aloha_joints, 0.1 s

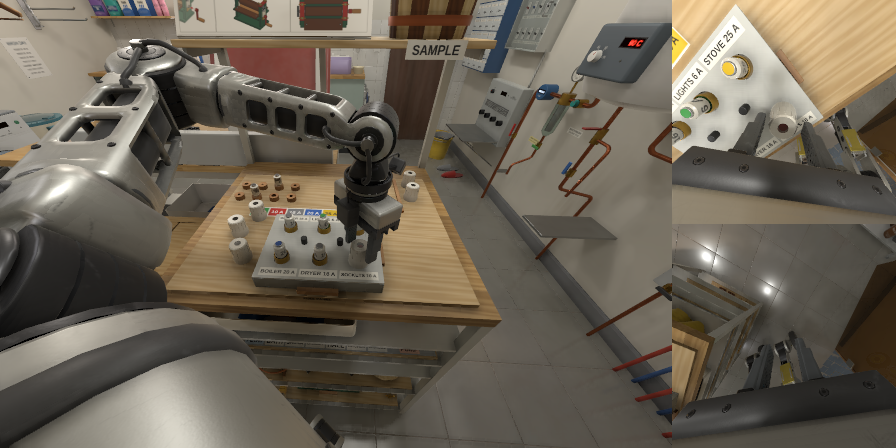R joints 92 62 -76 110 96 -104 63, 405 -276 145, 0 0 -100, -24 -97 0, 32. L joints 111 53 -109 123 -80 82 -131, 363 191 92, 0 0 -100, -32 -95 0, 50. Torso joints 409. Base. Head 38 41. Camera 107 52 400, 59 46 -66, 61 -79 0
[1.937, 0.919, -1.894, 2.142, -1.399, 1.432, -2.290, 0.46, 1.602, 1.078, -1.334, 1.926, 1.679, -1.811, 1.105, 0.29, 0.409, 0.000, 0.000, 0.000, 0.658, 0.721]

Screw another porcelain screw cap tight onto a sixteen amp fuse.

[1.996, 0.920, -1.837, 2.122, -1.313, 1.507, -2.306, 0.46, 1.602, 1.078, -1.334, 1.926, 1.679, -1.811, 1.105, 0.29, 0.409, 0.000, 0.000, 0.000, 0.658, 0.721]
